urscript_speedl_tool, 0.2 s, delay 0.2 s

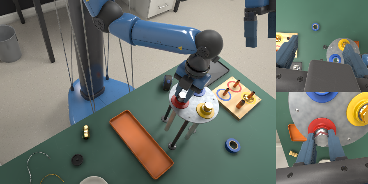R 223 576 436, 0 100 0, 76 0 -65, 27. L 409 368 506, 29 82 -49, -85 -1 -52, 94. Base. Camera 859, 9 79 60, 99 -12 0

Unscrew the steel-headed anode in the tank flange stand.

speedl(in_tool([0.001, 0.000, -0.002, 0.00, -0.01, -2.02]), a=5) # right
rq_move(255) # right
speedl(in_tool([0.000, 0.000, 0.000, 0.00, 0.00, 0.00]), a=5) # left
rq_move(0) # left
set_base([0.000, 0.000, 0.00])
